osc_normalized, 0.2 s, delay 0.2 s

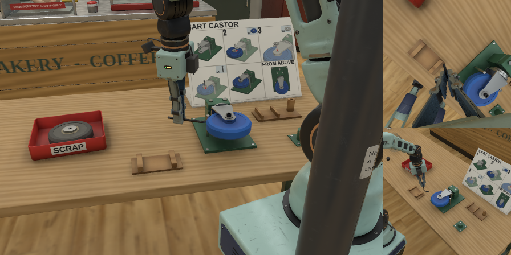R 467 87 126, 9 -6 -99, 74 -67 10, 5. Base. Camera -267 366 509, 81 -35 -47, -40 -92 -1

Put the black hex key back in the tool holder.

[-0.037, 0.154, -0.120, -0.098, -0.167, 0.222, 1.00, 0.000, 0.000, 0.000]
